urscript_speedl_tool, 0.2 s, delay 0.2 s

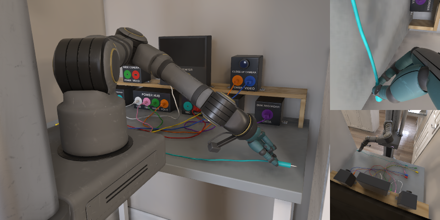R 267 325 638, 59 73 -33, 45 4 89, 0, tips 13 32 105, 14 48 106, 5 37 58. Base. Camera 363, -1 28 96, 100 3 0

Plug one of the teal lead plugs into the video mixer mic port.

speedl(in_tool([-0.012, 0.080, -0.088, 0.01, 0.01, -0.36]), a=5)
rq_move(253)
set_thumb([0.000, 0.000, 0.000])
set_index([0.000, 0.000, 0.000])
set_middle([0.000, 0.000, 0.000])
set_base([0.000, 0.000, 0.00])
